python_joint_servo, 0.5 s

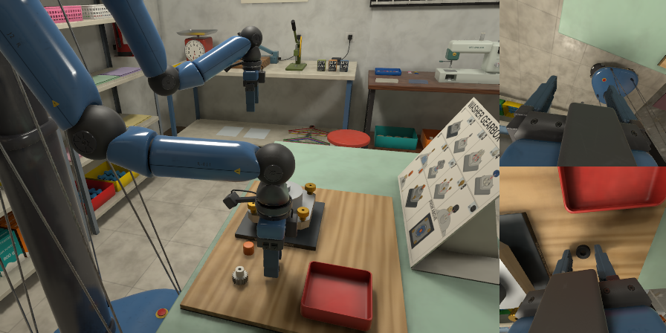R joints -2 18 69 0 -87 6, 538 -199 874, -1 0 -100, -6 -100 0, 44. L joints 35 12 103 0 -115 -36, 419 453 1017, 0 0 -100, -1 -100 0, 94. Torso joints 825. Base. Camera 577 -752 1367, -13 89 -44, 99 13 -3
right.servo_j([-0.036, 0.307, 1.199, -0.004, -1.512, 0.097])
right.gripper.move(0.044)
left.servo_j([0.610, 0.202, 1.800, -0.001, -2.003, -0.622])
left.gripper.move(0.094)
torso.move(0.825)
base.move(0.000, 0.000, 0.000)

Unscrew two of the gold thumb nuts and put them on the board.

right.servo_j([-0.062, 0.319, 1.302, 0.003, -1.626, 0.661])
right.gripper.move(0.038)
left.servo_j([0.307, 0.116, 1.886, 0.003, -2.003, -1.003])
left.gripper.move(0.038)
